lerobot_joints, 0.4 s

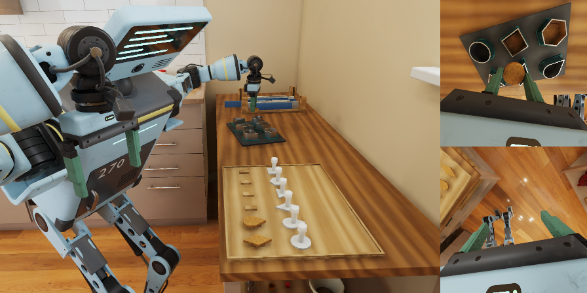R joints 159 57 -87 118 125 -109 68, 378 -261 296, 0 0 -100, 0 -100 0, 110. L joints 117 115 -75 84 -89 100 -16, 209 745 128, -1 0 -100, 26 -97 0, 43. Torso joints 310. Base. Camera 784 -570 549, -46 79 -40, 87 50 -2
{"right_j1.pos": 159.5, "right_j2.pos": 56.9, "right_j3.pos": -86.6, "right_j4.pos": 117.6, "right_j5.pos": 124.6, "right_j6.pos": -109.2, "right_j7.pos": 67.5, "right_grip.pos": 100, "left_j1.pos": 117.2, "left_j2.pos": 115.5, "left_j3.pos": -75.0, "left_j4.pos": 84.4, "left_j5.pos": -88.5, "left_j6.pos": 99.8, "left_j7.pos": -15.7, "left_grip.pos": 39, "t1.pos": 309.6, "forward.pos": 0.0, "left.pos": 0.0, "turn_left.pos": 0.0}

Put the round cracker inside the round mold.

{"right_j1.pos": 159.4, "right_j2.pos": 56.9, "right_j3.pos": -86.6, "right_j4.pos": 117.7, "right_j5.pos": 124.5, "right_j6.pos": -109.1, "right_j7.pos": 67.5, "right_grip.pos": 100, "left_j1.pos": 115.9, "left_j2.pos": 110.0, "left_j3.pos": -75.4, "left_j4.pos": 62.2, "left_j5.pos": -92.2, "left_j6.pos": 98.0, "left_j7.pos": -31.8, "left_grip.pos": 39, "t1.pos": 310.4, "forward.pos": 0.2, "left.pos": -0.1, "turn_left.pos": 0.0}
